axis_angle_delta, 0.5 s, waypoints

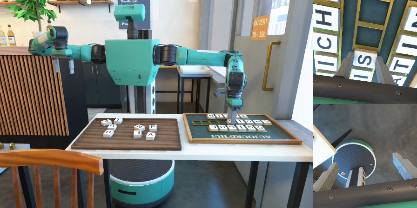R 387 -299 255, 0 0 -100, -18 -98 0, 110. L 370 638 34, 1 1 -100, -98 -21 -1, 43. Base. Camera 1423 530 429, -92 -25 -30, -26 97 -1

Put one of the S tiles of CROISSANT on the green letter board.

right position: 0.0 0.0 0.0; rotation: 0.98 0.19 -0.01 0.1
left position: 0.0 0.0 -0.1; gripper: 5.8
base: 0.0 0.0 0.0
